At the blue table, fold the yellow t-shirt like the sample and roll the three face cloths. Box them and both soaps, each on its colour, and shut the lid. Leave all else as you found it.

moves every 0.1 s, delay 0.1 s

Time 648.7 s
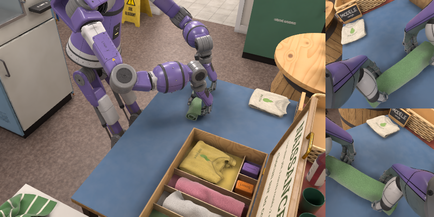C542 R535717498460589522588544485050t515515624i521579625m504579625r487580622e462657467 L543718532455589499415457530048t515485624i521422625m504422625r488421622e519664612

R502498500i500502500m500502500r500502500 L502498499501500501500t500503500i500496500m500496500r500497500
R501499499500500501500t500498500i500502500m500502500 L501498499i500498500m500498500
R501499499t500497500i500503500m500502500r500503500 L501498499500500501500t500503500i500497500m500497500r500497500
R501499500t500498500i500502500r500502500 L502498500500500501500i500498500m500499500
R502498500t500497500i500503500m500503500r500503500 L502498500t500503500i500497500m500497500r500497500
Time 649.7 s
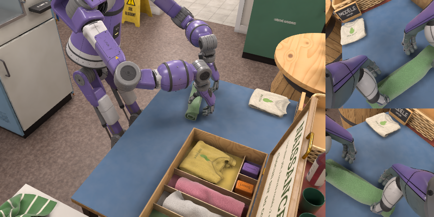C542 R537715498457587523587547485063t515508625i521586625m504586625r487587622e465656468 L545715532453588500416455530063t515492624i521414625m504414625r488413622e521663611

R502497500t500497500i500503500m500503500r500502500 L502497500t500503500i500497500m500497500r500497500
R502497499 L502497499i500498500
R502499500r500501500
hold
R500500500
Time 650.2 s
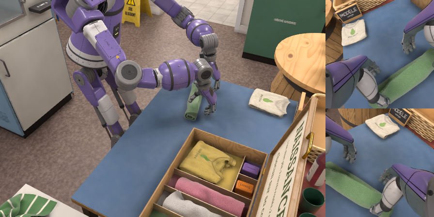C542 R538714498457587523587547485069t515505625i521589625m504589625r487589622e465655469 L545714531453588500416455530070t515496624i521411625m504411625r488410622e521662610

hold
R500500500500500499500 L501499500r500501500
R499498500499501498500 L503495503500501499500
R499495500498502497500i500499500 L505489506499502498500t500498500i500502500m500502500r500502500
R498491501497503495500 L508482510498503496500t500493500i500504500e506490514
R498490503497504494500t500501500m500499500r500499500 L510478513498505494500t500499500i500502500
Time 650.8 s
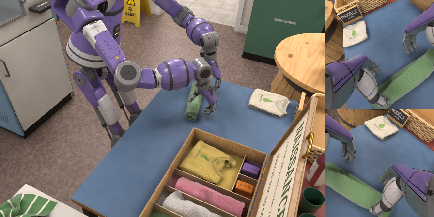C542 R538713498459589522588544483069t515505625i521589625m504589625r487589622e464655468 L547712533454589500415456531069t515496624i521411625m504411625r488411622e522661612

R497490503496504492500t501504500i500497500e489500490 L512475515498506493500t500496500i500503500m500502500r500502500
R496491505495503490500t501501500i500498500m500498500e487501490 L511474516498508492500t501487499i500508500m500505500r500503500
R495492509494501488500t500504500i500496500m500498500r500498500 L512473517498509492500t501500500i500501500m500501500
R494493513494500488500t501513500i500492500m500495500r500497500 L512473517498509491500t500493500i500505500m500504500r500503500
R494495515495499488500t500501500i500498500m500499500 L511475517498509491500t499505500i500498500m500501500r500502500
